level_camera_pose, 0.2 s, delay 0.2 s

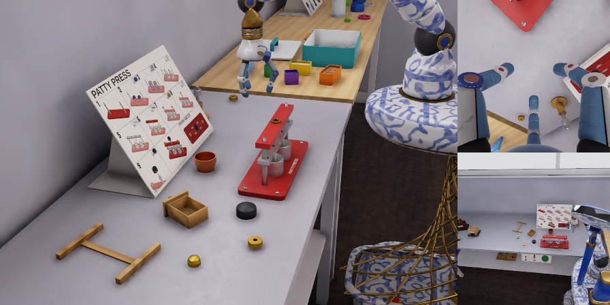R 59 519 1455, 3 100 -3, -99 3 12, 67, tips 0 -42 147, 36 21 146, -36 21 146. Base. Camera 669, -1 45 89, 100 3 0
R515630614503600497401503512067t500500500i500500500m500500500 B500500500

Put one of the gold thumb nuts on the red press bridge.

R509636642501600499400501499068t500499500
